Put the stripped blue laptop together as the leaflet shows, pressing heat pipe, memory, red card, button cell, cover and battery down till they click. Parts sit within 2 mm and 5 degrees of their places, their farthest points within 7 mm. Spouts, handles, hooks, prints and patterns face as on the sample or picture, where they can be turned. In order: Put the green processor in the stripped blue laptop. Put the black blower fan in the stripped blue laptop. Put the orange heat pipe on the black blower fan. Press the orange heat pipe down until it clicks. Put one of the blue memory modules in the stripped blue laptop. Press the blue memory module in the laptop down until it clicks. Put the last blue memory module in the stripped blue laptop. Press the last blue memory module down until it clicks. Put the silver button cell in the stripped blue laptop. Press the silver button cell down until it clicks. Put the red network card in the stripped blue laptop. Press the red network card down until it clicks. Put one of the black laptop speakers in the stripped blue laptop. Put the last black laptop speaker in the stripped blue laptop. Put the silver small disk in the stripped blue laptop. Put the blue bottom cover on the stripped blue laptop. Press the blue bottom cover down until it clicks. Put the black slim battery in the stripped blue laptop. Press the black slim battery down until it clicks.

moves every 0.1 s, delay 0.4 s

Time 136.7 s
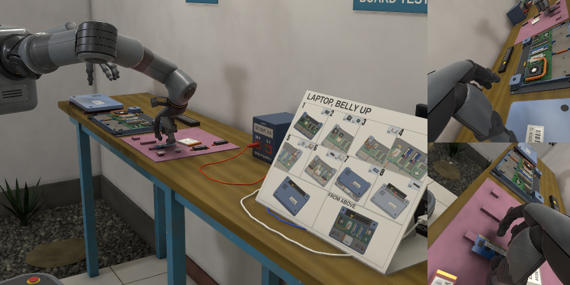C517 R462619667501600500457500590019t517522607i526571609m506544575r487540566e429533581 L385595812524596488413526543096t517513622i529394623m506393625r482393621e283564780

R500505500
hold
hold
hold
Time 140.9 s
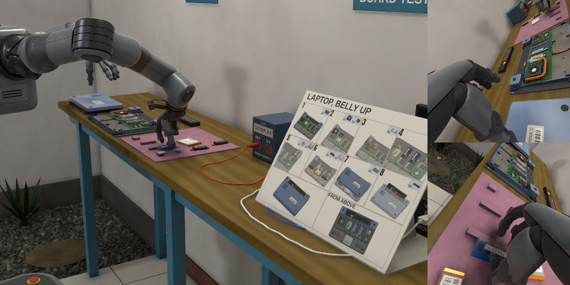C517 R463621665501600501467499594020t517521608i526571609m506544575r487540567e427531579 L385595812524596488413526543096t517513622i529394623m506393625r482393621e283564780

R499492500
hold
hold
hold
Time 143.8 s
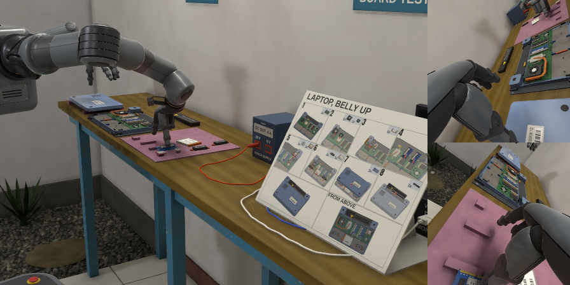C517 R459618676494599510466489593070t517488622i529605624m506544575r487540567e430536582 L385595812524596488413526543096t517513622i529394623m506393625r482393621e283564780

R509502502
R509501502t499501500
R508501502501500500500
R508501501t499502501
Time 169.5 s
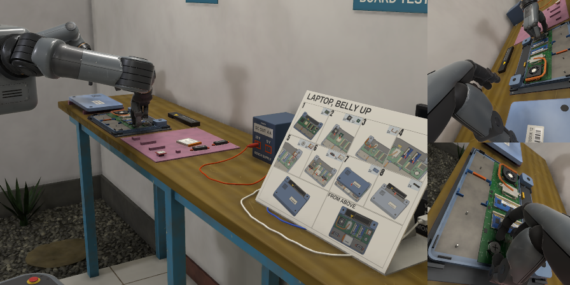C517 R432619727498600494482506598015t516524608i526568610m506544567r487541560e446557617 L385595812524596488413526543096t517513622i529394623m506393625r482393621e283564780

R491499518513495503500t500496505i500502504
R492503516512496503500
R495507510508498502500
R498510504
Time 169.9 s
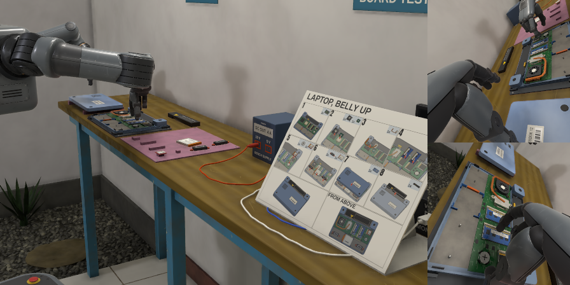C517 R430611729497600499480500598042t517507618i527588621m506544573r487540566e446556617 L385595812524596488413526543096t517513622i529394623m506393625r482393621e283564780

R499511501
R500510500
R501511499500500500500e500501500
R501514499
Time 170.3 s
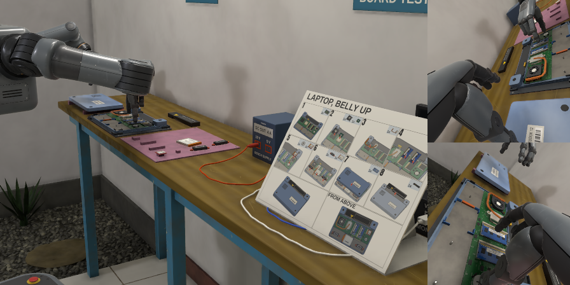C517 R427612736494599515475484595047t517503623i527590625m506544575r487540566e446561617 L385595812524596488413526543096t517513622i529394623m506393625r482393621e283564779

R501517499t500500501
R502520499
hold
R502520498
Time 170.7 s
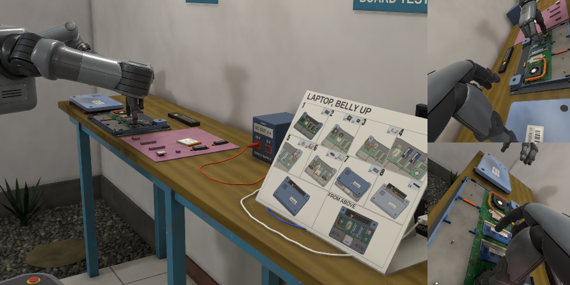C517 R427614737494599516474483595048t517502623i527590625m506544575r487540566e446562618 L384595812524596489413526543096t517513622i529394623m506393625r482393621e283564780

Rt500501501
hold
R502518498t501503499i500497496
R502511498t500507493i499491489
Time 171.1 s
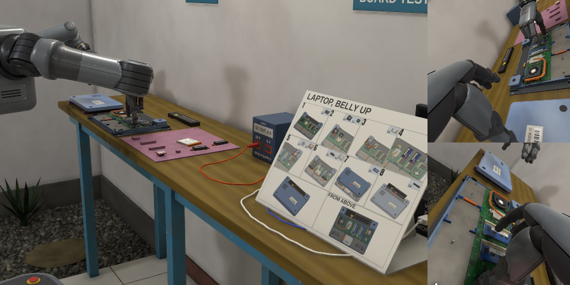C517 R427615737495599514474485595048t517502623i527590625m506544575r487540566e446562619 L384594812524596489414526543096t517513622i529394623m506393625r482393621e283564779

R502501497t501513484i500488485
R503487494i499490489
R505473489t500510490i499491494
R508476475500499500500t500506497i500497499
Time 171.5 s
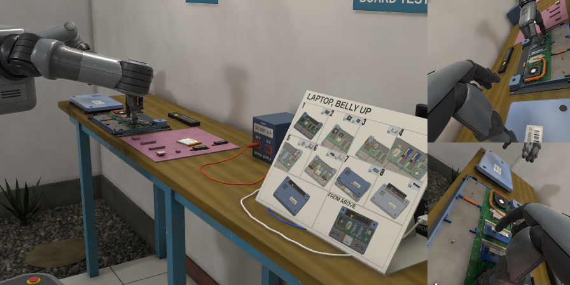C517 R427615737495599513474486596047t517502624i527589624m506544575r487540566e446562619 L384594812524596489414526543096t517513622i529394623m506393625r482393621e283565779

R514485462499498499500i500496499
R518494455498498499500t500501499
R518499453497498500500t500502499i500496499m500500498r500500498
R518500452497498500500t500502500i500499500m500500501r500500501
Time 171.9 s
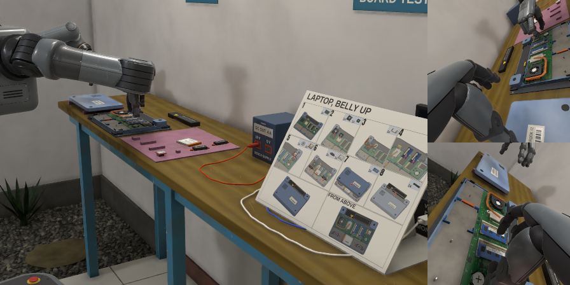C517 R428608733494599515474484595026t517517608i526574609m506544575r487540566e445556612 L385595812524596488413526543096t517513622i529394623m506393625r482393621e283564780

R518500451497498499500t500501500i500498500m500500499r500499500
R518500450497498499500i500501500m500500501r500500501
R519500450497498499500t500501500i500501500
R519500451497498500500
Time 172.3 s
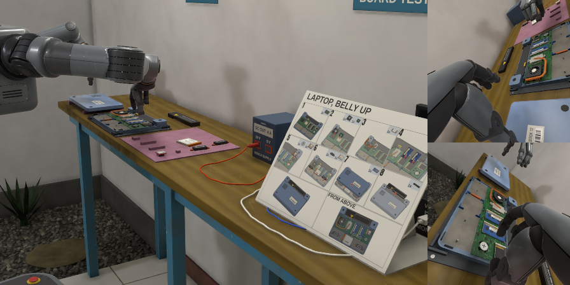C517 R436606713495599513472486595021t517520607i526570609m506544574r487541566e440546594 L385595812524596488413526543096t517513622i529394623m506393625r482393621e283564780

R519500451496498500500
R519500451
R519500452497499499500
R519500451497498499500
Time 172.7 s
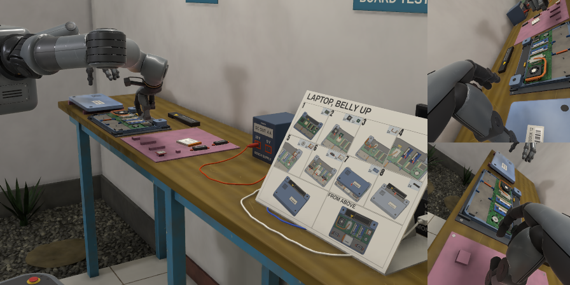C517 R443606694497599510470490595020t518521607i526571609m506544575r487540566e432536584 L385595812524596488413526543096t517513622i529394623m506393625r482393621e283564780

R519501452497498500500t500499500
R518504454497498500500
R516508458497498499500
R513514465
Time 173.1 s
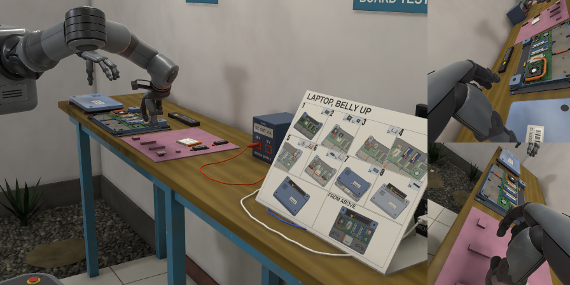C517 R451606673498600506468494595019t518522608i526571609m506544575r487540567e422524577 L385595812524596488413526543096t517513622i529394623m506393625r482393621e283564780

R510520473
R506522485499500500500
R502519494
R501511498
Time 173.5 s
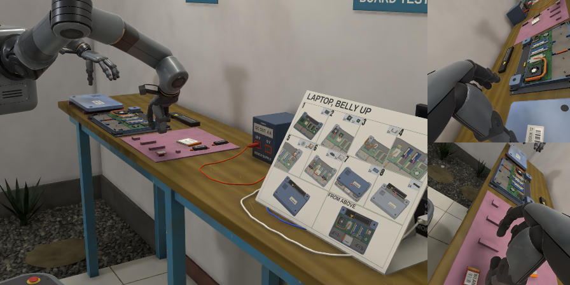C517 R459609650500600502465498594020t518521608i526571609m506544575r487540567e416517575 L385595812524596488413526543096t517513622i529394623m506393625r482393621e283564780

hold
hold
hold
R500505505500499499500
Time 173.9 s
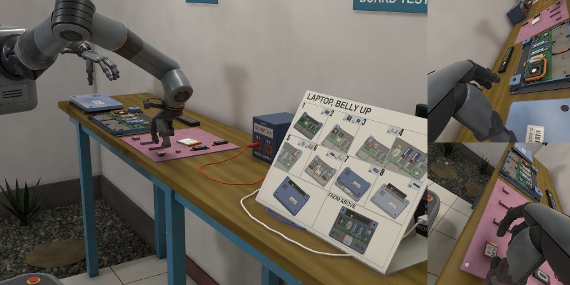C517 R461617644499600501465499594020t518521608i526571609m506544575r487540567e418519575 L385595812524597488413526543096t517513622i529394623m506393625r482393621e283564780

R499511509
R499512507500499499500
R500510502
R500506500
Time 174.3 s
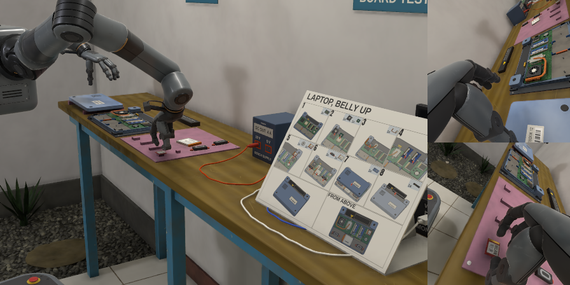C517 R462619645500600501464499593020t518521608i526571609m506544575r487540567e419520576 L385595812524596488413526543096t517513622i529394623m506393625r482393621e283564780

hold
hold
hold
Rt500505500i500495500
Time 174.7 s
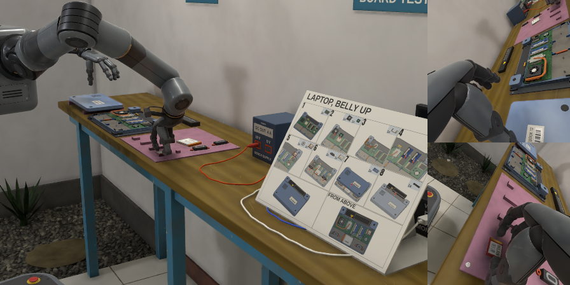C517 R462623647501600501464500593020t518521608i526571609m506544575r487540567e420523576 L385595812524597488413526543096t517513622i529394623m506393625r482393621e283564780

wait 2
Ri500495500
Rt500501500i500495500
Rt500498500i500499500
Rt500501499i500499499m500500498r500500499
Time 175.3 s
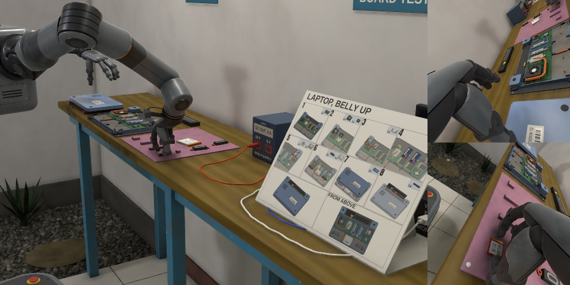C517 R462623647501600501464500593014t518525608i526567609m506544575r487540567e421523576 L385595812524596488413526543096t517513622i529394623m506393625r482393621e283564780

Rt500502499i500499499m500500497r500500497
R500501500t500504499i500496499
Rm500500497r500500497
Rm500500497r500500497
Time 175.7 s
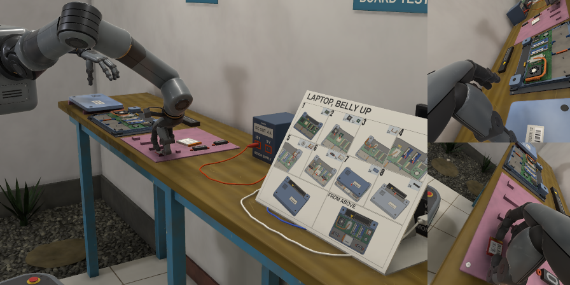C517 R462623647501600501464500593013t517525608i526564609m506544575r487540567e421523576 L385595812524596488413526543096t517513622i529394623m506393625r482393621e283564780

Rm500500497
Rm500500497r500500497
R500497500
R500490500m500500497r500501498
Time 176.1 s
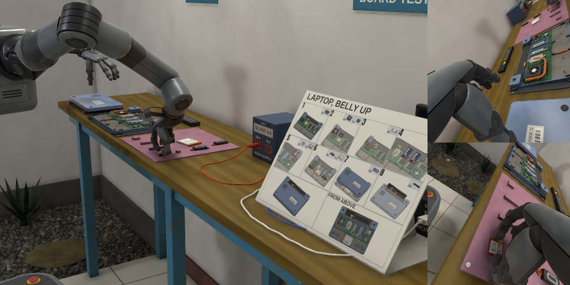C517 R461623647501600501464500593012t517526608i526564609m506544572r487540564e421523576 L385595812524596488413526543096t517513622i529394623m506393625r482393621e283564780

R500482502
R498475505
R496474514m500501499r500501499
R494478524500501501500
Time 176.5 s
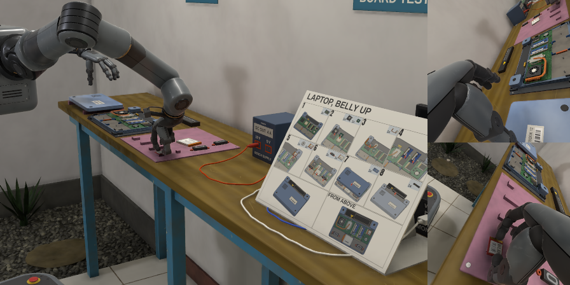C517 R461622647501600501464500593012t517526608i526564609m506544568r487540560e420523576 L385595812524596488413526543096t517513622i529394623m506393625r482393621e283564780

R491484534
R489490543500502501500
R488495548501502501500
R487499551501502501500
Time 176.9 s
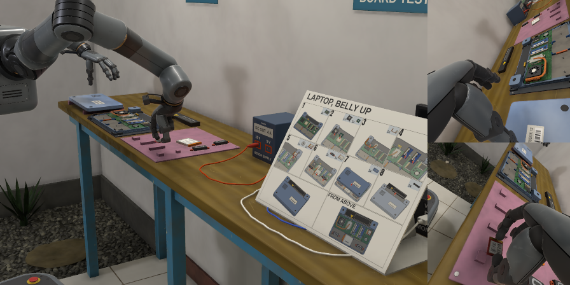C517 R460611651501600501464500593012t517526608i526564609m506544566r487542559e418519576 L385595812524596488413526543096t517513622i529394623m506393625r482393621e283564780

R486501552501502501500e524527515
R486501553501502501500
R487500552501502500500
R487500552502502500500
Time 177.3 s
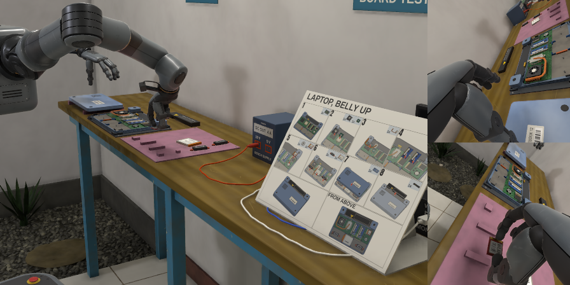C517 R456607670499600501466498594012t517526608i526564609m506545565r487542558e426528579 L385595812524597489413526543096t517513622i529394623m506393625r482393621e283564780

R486501552502502501500
R486501552501503501500e520522536
R487502551501503501500
R488504549
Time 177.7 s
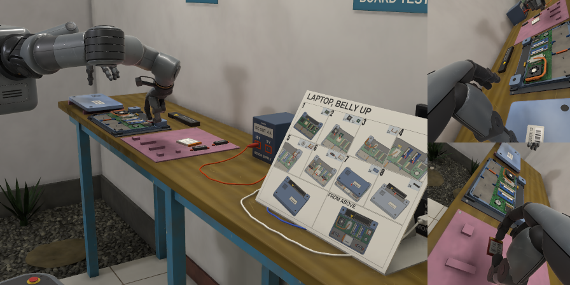C517 R450607694497600502469497595012t517526608i526564609m506545565r487542558e437541589 L385595812524597489413526543096t517513622i529394623m506393625r482393621e283564780

R489510543501502500500
R491517536502502500500
R494522525
R497522512
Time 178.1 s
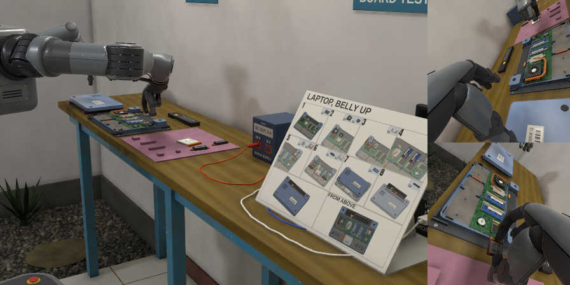C517 R444608714495600503472495596012t517526608i526564609m506545565r487542558e443548602 L385595812524597489413526543096t517513622i529394623m506393625r482393621e283565780

R499517504
R500508500
hold
hold
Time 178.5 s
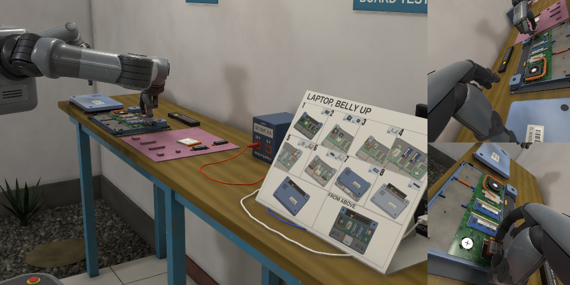C517 R440615731495600505473494596012t517526608i526564609m506545565r487542558e446558617 L385595812524597489413526543096t517513622i529394623m506393625r482393621e283565780

hold
R502502500501501502500
R503504500502501504500
R502505500
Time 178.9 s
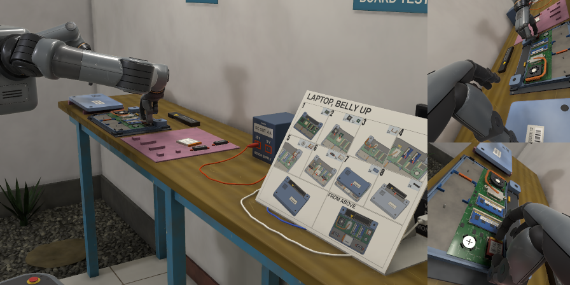C517 R440618732495600505473494596012t517526608i526564609m506545565r487542558e446559618 L385595812524596488413526543096t517513622i529394623m506393625r482393621e283565780

R501505500
R500503500
R500502500
hold
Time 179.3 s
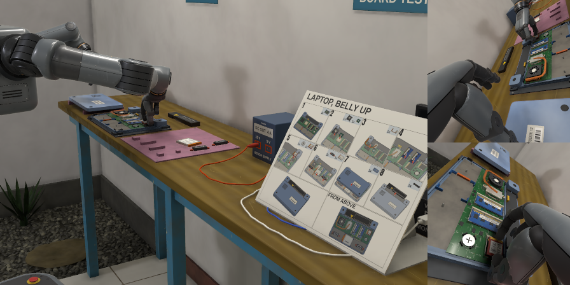C517 R441620732491599507475491596012t517526608i526564609m506545565r487542558e446561617 L385595812524596488413526543096t517513622i529394623m506393625r482393621e283565780

hold
Rt501502499i499496498
Rt500501500i500499500
Rt500499500i500501500
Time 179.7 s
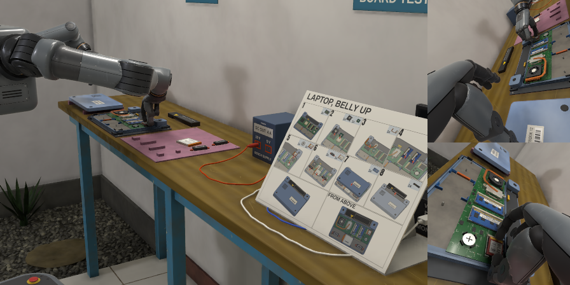C517 R441620732492599507475491596012t517526608i526565610m506545565r487542558e446561617 L385595812524596488413526543096t517513622i529394623m506393625r482393621e283565780

Rt500498500
Rt500497500i500502500
R500501500501500500500t500496501i500503500
Rt500496501
Ri500502500
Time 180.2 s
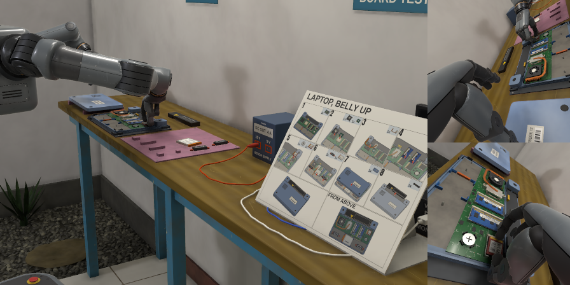C517 R441620732492599507475491596012t517526607i526565610m506545565r487542558e446561617 L385595812524596488413526543096t517513622i529394623m506393625r482393621e283565780

Rt500497501
Rt500497501
hold
R500502498t500497501
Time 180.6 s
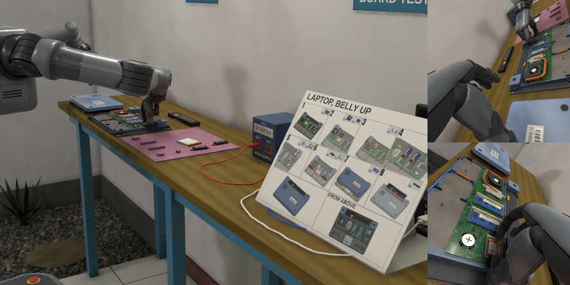C517 R441620732492599508474490596018t517523607i526569610m506545565r487542558e446561617 L385595812524596488413526543096t517513622i529394623m506393625r482393621e283565780

hold
R500501499t500494501i501504500m500500501r500500501
R501495499t500487502i501509500m500499505r500499504
R501488499t500479508i501514506m500499507r500499505
R499482501t500481513i501517514m500499507r500499505
R498479503501499500500t500490513i501513514m500500505r500499504e502489501
R495484509503498499500t500498508r500499503
R492492515504498499500
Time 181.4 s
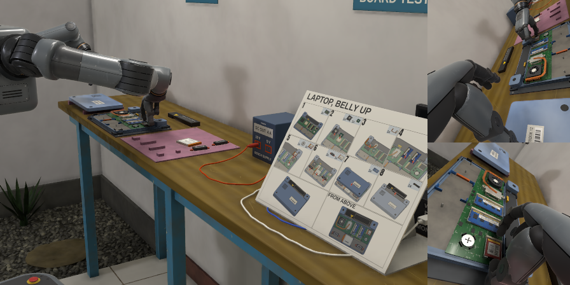C517 R441618732492599507475491596032t517511610i527577611m506544569r487541562e446560617 L385595812524596488413526543096t517513622i529394623m506393625r482393621e283565780

R490497518505498499500r500500501
R491501517505498499500r500500501
R494506510
R497509505502499500500
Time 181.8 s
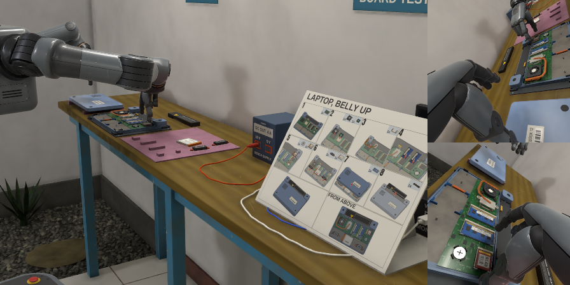C517 R439611735493599510473488595050t517501623i528590625m506544574r487540566e446557617 L385595812524596488413526543096t517513622i529394623m506393625r482393621e283564780

R499509502
R500509500
R500509500
R500513499
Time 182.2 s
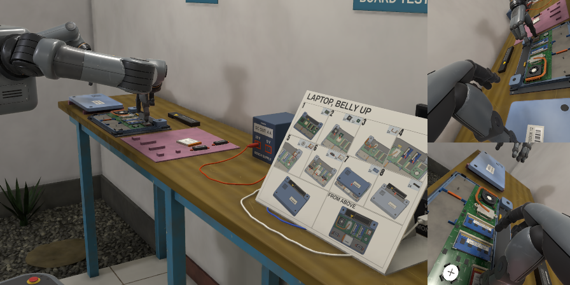C517 R436612741493599515470484594048t517502623i528590625m506544574r487540567e446560622 L385595812524596488413526543096t517513622i529394623m506393625r482393621e283564780

R500516499
R501518499t500502501
R501521498
R501523498
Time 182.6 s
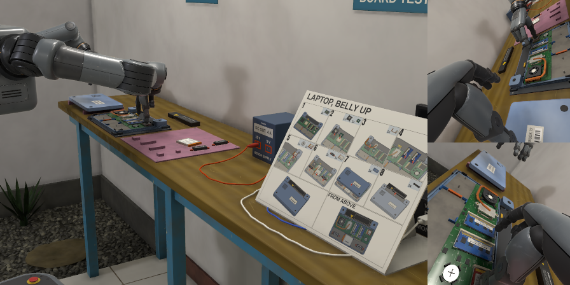C517 R436614742494599516470483594049t517501623i528590625m506544574r487540567e446562623 L384594812524596489413526543096t517513622i529394623m506393625r482393621e283564780

R501524498t499503501
Rt499504501
hold
hold
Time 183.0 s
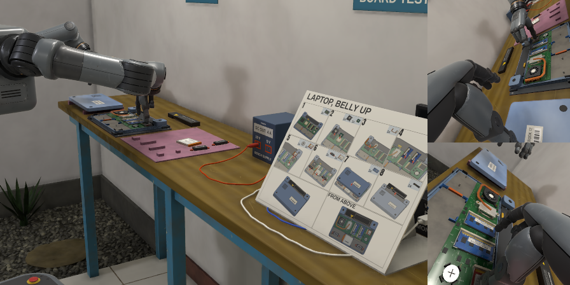C517 R436614742495599514470485594050t517501623i528590625m506544574r487540567e446562624 L384594812524596489414526543096t517513622i529394623m506393625r482393621e283564779

R502514498t500506496i500495493
R502504497t500511489i499489486
R504490497t501513485i500489485
R508475494t500512488i499490490
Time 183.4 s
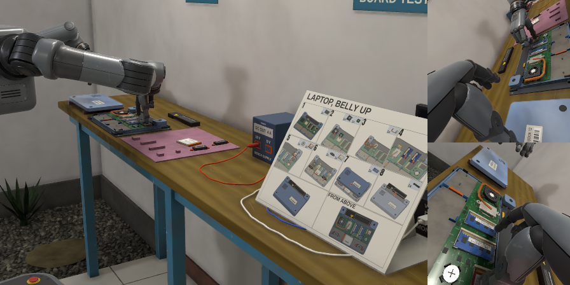C517 R436615742496599513470486594050t517501623i528590625m506544574r487540567e446562624 L384594812524596489414526543096t517513622i529394623m506393625r482393621e283565779

R517474483501500500500t500510493i499490496e502481484
R526483474499500499500t500510498i499491499
R534492469498500500500t500506499i499495500
R538497466498500500500i500497500
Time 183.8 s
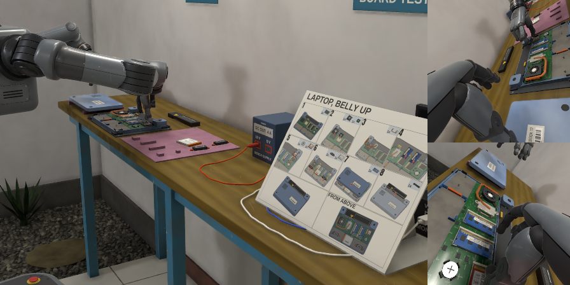C517 R438610740493599515470484594029t517515610i527577610m506544574r487540567e446560621 L385595813523597488413526543096t517513622i529394623m506393625r482393621e283565780

R538499466498500499500
R538500465497500499500t500501500
R539500465497500499500t500498500i500499500
R539500465497500499500t500501499i500497499m500500499r500500499
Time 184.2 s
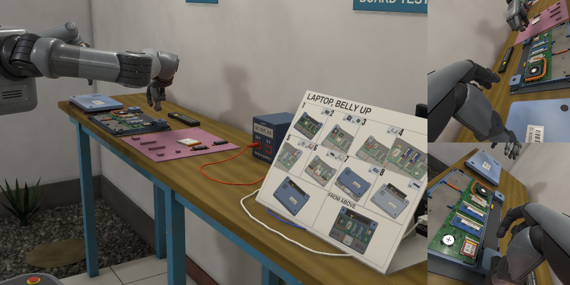C517 R450606729494599513470486594017t517523608i526569609m506544574r487540567e446554614 L385595812524596488413526543096t517513622i529394623m506393625r482393621e283565780

R539500465497500499500t500501500i500500499m500500501r500501500e497493490
R539501465497500499500t500502500i500499500m500500501r500500499e498493493
R539500465497500499500i500502500m500500501r500500501e498495494
R538500465497500499500i500501501
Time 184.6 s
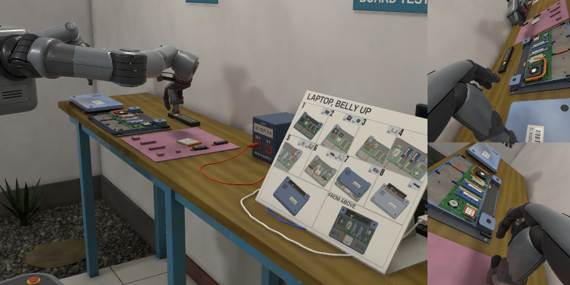C517 R467605713496599510470489595016t517523608i526567609m506544574r487540567e444552605 L385595812524596488413526543096t517513622i529394623m506393625r482393621e283565780

R538500466497500499500
R538502466497500499500
R537504467497500499500
R533508470497500499500
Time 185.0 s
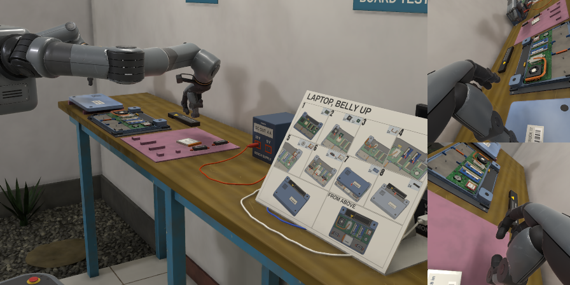C517 R486605695498600506470494595014t517525608i526567609m506544575r487540567e443549601 L385595812524596488413526543096t517513622i529394623m506393625r482393621e283564780

R527516476
R520522482
R512523489498501500500e501507508
R505519496e501504506
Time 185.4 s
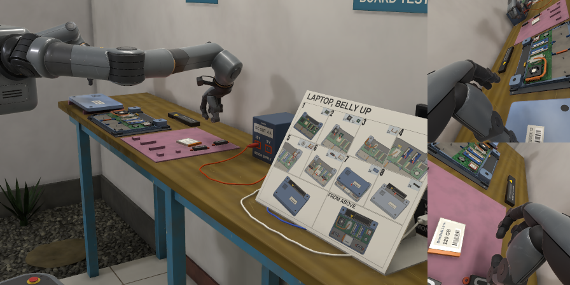C517 R502608680499600502470498595014t517525608i526568609m506544575r487540567e443551603 L385595812524596488413526543096t517513622i529394623m506393625r482393621e283564780

R501510500500500499500
hold
R500500499
hold
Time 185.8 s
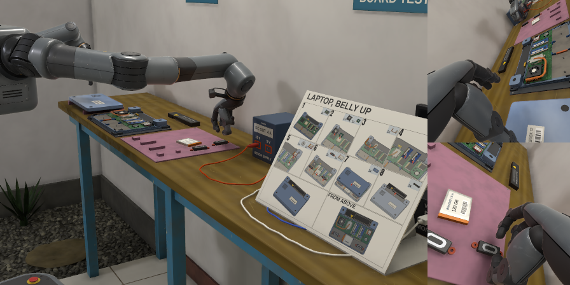C517 R507617675499600500471500596014t517525608i526568609m506544575r487540567e444555607 L385595812524597489413526543096t517513622i529394623m506393625r482393621e283564780

R500500500
hold
R499502503
R498508507501500499500
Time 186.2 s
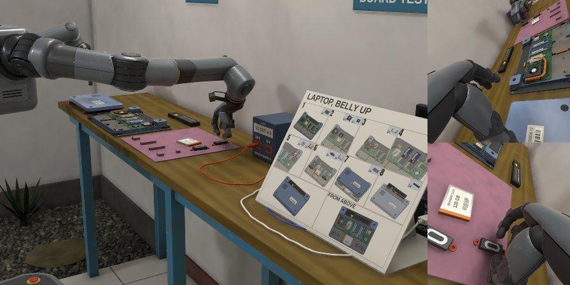C517 R507618675499600500470500595014t517525608i526568609m506544575r487540567e444555607 L385595812524596488413526543096t517513622i529394623m506393625r482393621e283564779

R498512508
R498512505
R499509502
hold
hold
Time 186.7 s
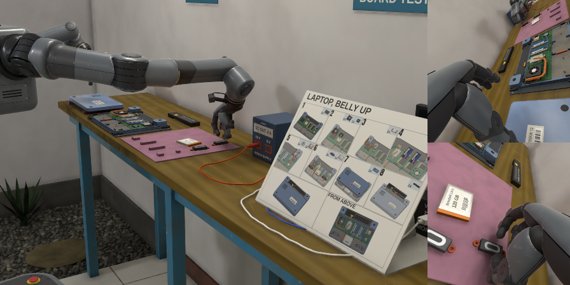C517 R507619676500600501470499596014t517525608i526568609m506544575r487540567e444556607 L385595812524596488413526543096t517513622i529394623m506393625r482393621e283564780

hold
Rt500505500i499495500
hold
Ri499495500
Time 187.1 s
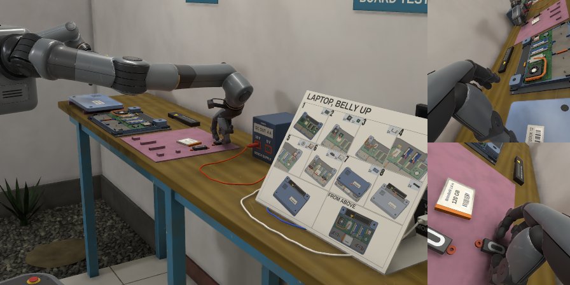C517 R507623678500600501470499596014t517525608i526568609m506544575r487540567e444558608 L385595812524596488413526543096t517513622i529394623m506393625r482393621e283564780

Ri499494500
Rt500501500
Rt500501500i500494500
Rt500499499i500499498r500500499
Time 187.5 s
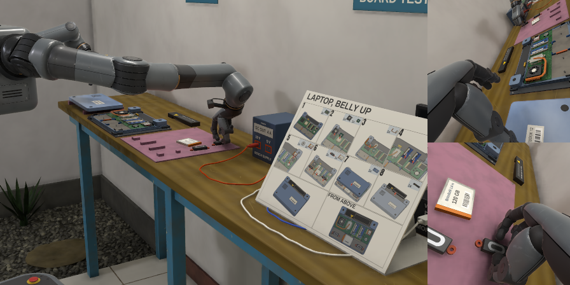C517 R507623678500600501470499596009t517529608i525563609m506544575r487540567e444558608 L385595812524596488413526543096t517513622i529394623m506393625r482393621e283564780

Rt501502498i500497497m500500498r500500498
Rm500500497r500500497
Rt501505499i500496499r500500497
Rm500500497r500500497
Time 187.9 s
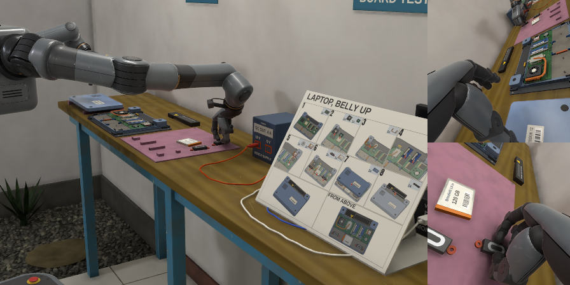C517 R507623678500600501470499596006t517529608i525559610m506544575r487540567e444558608 L385595812524596488413526543096t517513622i529394623m506393625r482393621e283564780

Rt500505498i499494498m500500497r500500497
Rt500507497i499493497m500500497r500500497
R500497500
R500490500m500500497r500500497
